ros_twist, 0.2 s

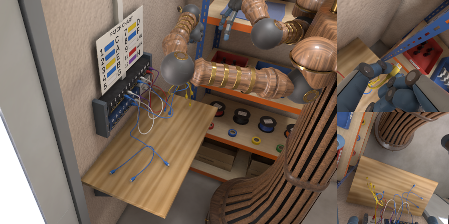R 356 -165 592, -19 14 -97, 43 90 5, 195, tips 0 -118 175, 118 0 175, 0 125 171, -125 0 171. L 608 -165 493, 14 -63 -76, -4 -77 63, 0, tips 0 -21 146, 15 1 181, 0 25 104, -12 -1 181. Base. Camera 266 1226 1254, 22 -72 -66, -94 -34 5

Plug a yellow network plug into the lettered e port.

right_twist: {linear: {x: 0.000, y: 0.000, z: 0.000}, angular: {x: 0.00, y: 0.00, z: 0.00}}
right_gripper: {position: 0.195}
right_thumb: {thumb_x: 0.000, thumb_y: 0.000, thumb_z: 0.000}
right_index: {index_x: 0.000, index_y: 0.000, index_z: 0.000}
right_middle: {middle_x: 0.000, middle_y: 0.000, middle_z: 0.000}
right_ring: {ring_x: 0.000, ring_y: 0.000, ring_z: 0.000}
left_twist: {linear: {x: -0.019, y: 0.010, z: -0.004}, angular: {x: 0.00, y: 0.00, z: 0.00}}
left_gripper: {position: 0.000}
left_thumb: {thumb_x: 0.000, thumb_y: 0.000, thumb_z: 0.000}
left_index: {index_x: 0.000, index_y: 0.000, index_z: 0.000}
left_middle: {middle_x: 0.000, middle_y: 0.000, middle_z: 0.000}
left_ring: {ring_x: 0.000, ring_y: 0.000, ring_z: 0.000}
cmd_vel: {linear: {x: 0.000, y: 0.000}, angular: {z: 0.00}}
